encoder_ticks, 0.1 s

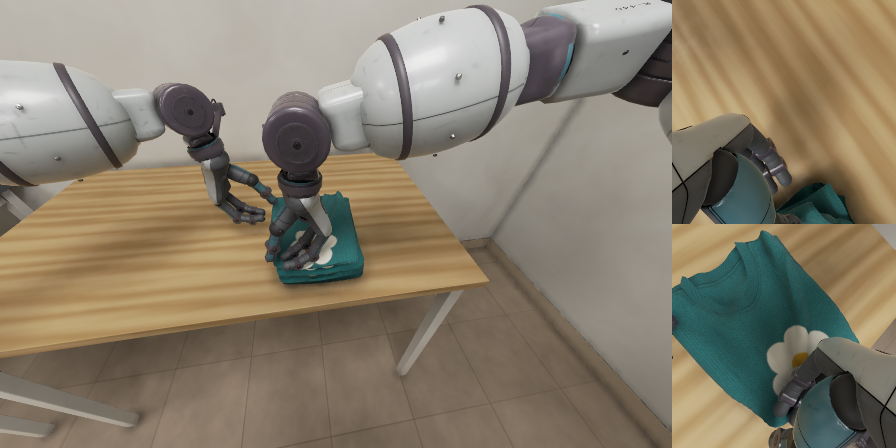R joints 147 33 -108 123 103 -72 162, 567 42 896, -14 64 -76, 18 -74 -65, 14, tips 21 41 153, 30 75 154, 6 75 155. L joints 136 45 -99 103 103 -78 143, 740 86 896, -4 -74 -67, -4 -67 74, 34, tips 21 -31 153, 30 -85 154, 6 -85 154. Torso joints 291. Base. Head -10 42. Camera 257 -15 1247, 73 -13 -67, -17 -98 0
3721,2425,824,3451,3219,1226,3896,14,21,41,153,30,75,154,6,75,155,3591,2561,920,3222,3218,1164,3679,34,21,-31,153,30,-85,154,6,-85,154,291,0,0,2048,1934,2526

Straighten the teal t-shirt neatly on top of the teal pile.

3719,2425,824,3450,3219,1227,3896,16,22,41,153,30,78,155,6,76,155,3591,2545,920,3217,3214,1160,3694,35,21,-30,153,29,-85,154,6,-86,154,291,0,0,2048,1934,2526
